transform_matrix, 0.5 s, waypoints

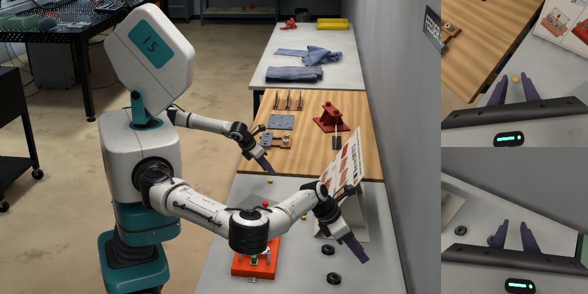R 591 -380 160, 56 -13 -82, -21 -98 0, 34. L 614 353 66, 55 11 -83, 19 -98 0, 38. Base. Camera -121 -1372 1059, 26 87 -43, 95 -31 -3
right matrix: 0.799 -0.215 0.562 0.591 -0.174 -0.977 -0.126 -0.380 0.576 0.002 -0.818 0.160; gripper: 0.034
left matrix: 0.811 0.194 0.552 0.614 0.160 -0.981 0.110 0.353 0.563 0.000 -0.826 0.066; gripper: 0.038
base: 0.000 0.000 0.000

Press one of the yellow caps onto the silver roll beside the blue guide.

right matrix: 0.798 -0.216 0.562 0.591 -0.176 -0.976 -0.125 -0.380 0.576 0.001 -0.817 0.161
left matrix: 0.817 0.194 0.542 0.625 0.159 -0.981 0.112 0.353 0.554 -0.005 -0.833 0.020
